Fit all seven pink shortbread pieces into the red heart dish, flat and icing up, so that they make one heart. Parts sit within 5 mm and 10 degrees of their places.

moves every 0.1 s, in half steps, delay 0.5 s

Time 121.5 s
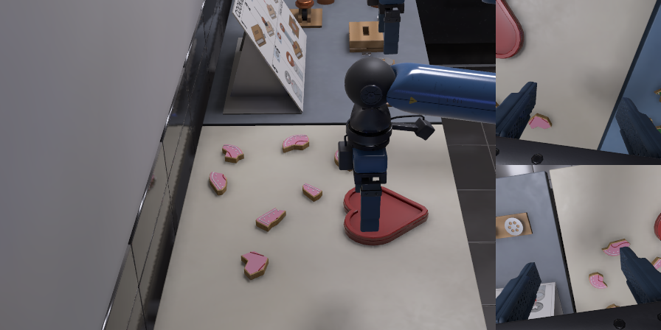C534 R564696643500600500497500400094e638662622 L538708515500600500497500400094e618652508

hold
R496502491500504500500
R489506476500512500500
R474512448500526500500 L500502500
R457518417500540500500
R445522397500548500500 L502504500
R442524389500552500500 L500504498
R441526387500554500500 L500504498
R444526389498556502500
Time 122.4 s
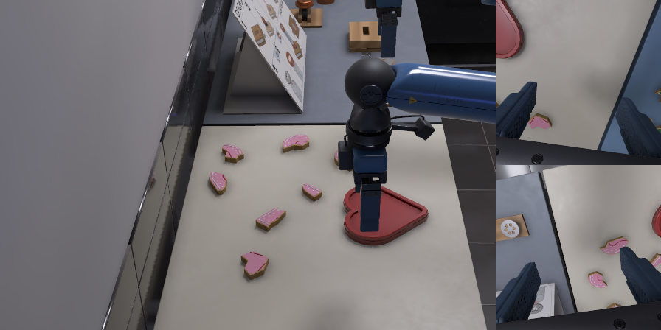C534 R563697639500600500490500401094e637662621 L538708515500600500497500400094e618652508

R445524393498554502500
R445522395498552502500
R455518413500542502500
R471512443500528500500
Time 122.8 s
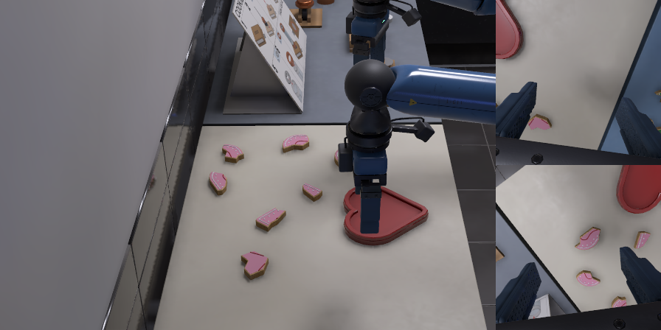C534 R551703616501600500454501411094e630659614 L538709515500600500497500400094e618652508

R484506470498516500500
hold
hold
hold
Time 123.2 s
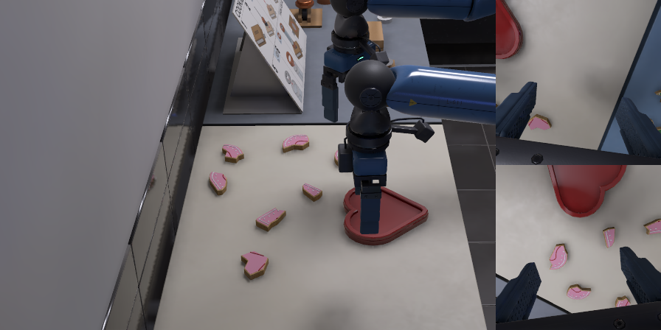C534 R538708593500600500423500436094e619650604 L538709515500600500497500400094e618652508

hold
L500500500
B502500500
B505500499
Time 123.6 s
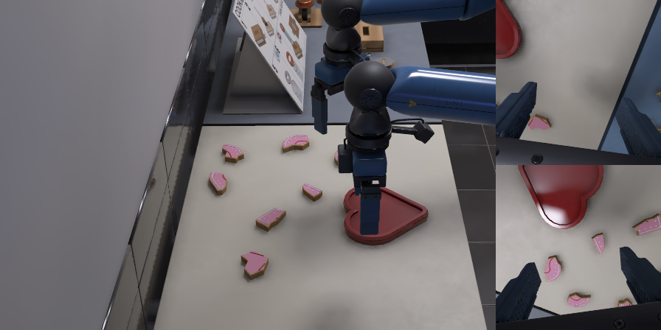C534 R535710587501600500417501445094e614644600 L538709515500600500497500400094e618652508

B508500499
B511500499
B515499499
B518499498
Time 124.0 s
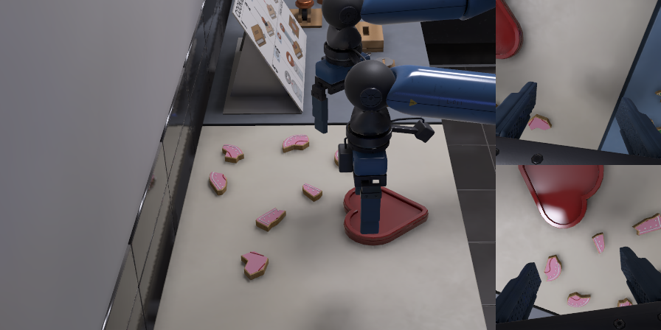C534 R536709587500600500417500445094e614644600 L538709515500600500497500400094e618652508

B520499498
B522500497
B524499497
B526499497
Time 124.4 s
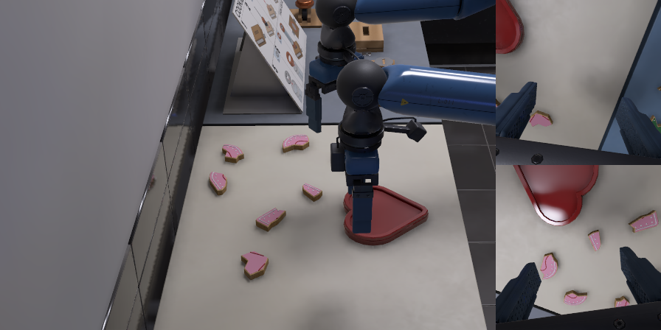C534 R532709588500600500417500445094e611644600 L535709516500600500496500400094e615652508

B528499497
B529499497
B530499497
B530499497
